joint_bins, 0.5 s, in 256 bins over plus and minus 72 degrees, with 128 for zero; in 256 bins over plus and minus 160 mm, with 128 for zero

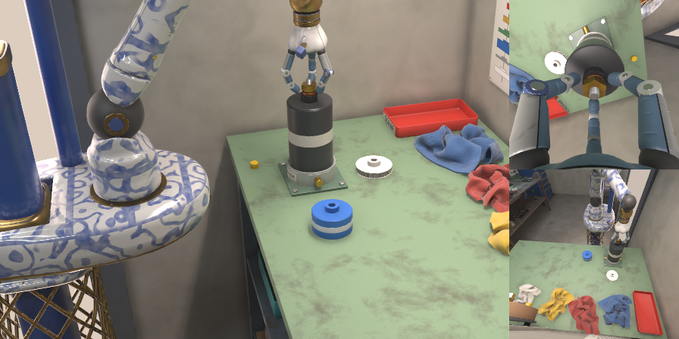R joints 0 27 31 93 -15 63 -91, 501 186 249, 1 1 -100, -59 81 0, 46, tips 0 -31 146, 26 16 146, -27 15 146. Torso joints 587. Base. Camera 115 -1351 926, 14 86 -49, 98 -19 -7

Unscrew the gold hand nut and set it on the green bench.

112 125 106 127 139 127 225 82 128 128 128 128 128 128 128 128 128 128 128 128 128
